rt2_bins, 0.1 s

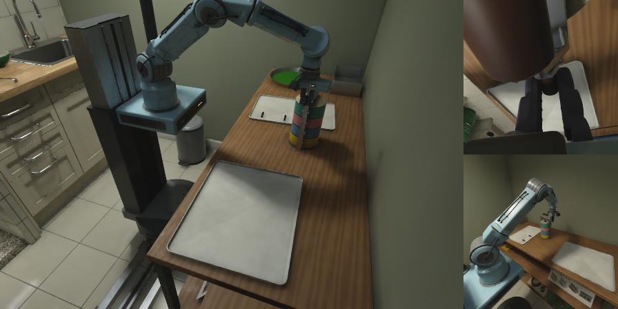R 669 -19 231, -3 0 -100, 99 -15 -2, 14. Camera 725 -915 659, -27 74 -61, 94 34 0

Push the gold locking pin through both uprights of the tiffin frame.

0 128 128 128 131 143 128 255
